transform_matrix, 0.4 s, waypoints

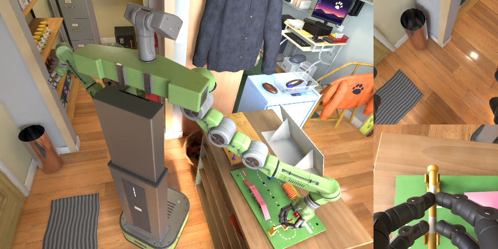R -35 -722 108, -32 31 -90, 70 72 0, 0, tips 18 -6 146, 18 7 146, -18 7 146, -18 -16 146. L 138 676 315, 8 49 -87, 99 -17 0, 126, tips 18 74 147, 18 -74 147, -18 -74 147, -18 74 147. Base. Camera -605 -420 1093, 67 25 -70, 41 -91 6
right matrix: -0.645 0.695 -0.317 -0.035 0.623 0.719 0.308 -0.722 0.441 0.001 -0.897 0.108; gripper: 0.000; thumb: 0.018 -0.006 0.146; index: 0.018 0.007 0.146; middle: -0.018 0.007 0.146; ring: -0.018 -0.016 0.146
left matrix: 0.150 0.985 0.085 0.138 0.854 -0.172 0.491 0.676 0.498 -0.001 -0.867 0.315; gripper: 0.126; thumb: 0.018 0.074 0.147; index: 0.018 -0.074 0.147; middle: -0.018 -0.074 0.147; ring: -0.018 0.074 0.147
base: 0.000 0.000 0.000

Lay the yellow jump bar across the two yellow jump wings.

right matrix: -0.645 0.695 -0.316 -0.035 0.623 0.719 0.308 -0.722 0.442 0.002 -0.897 0.091; thumb: 0.018 -0.004 0.144; index: 0.018 0.003 0.144; middle: -0.018 0.004 0.144; ring: -0.018 -0.012 0.145
left matrix: 0.150 0.985 0.085 0.138 0.854 -0.172 0.491 0.677 0.498 -0.001 -0.867 0.315
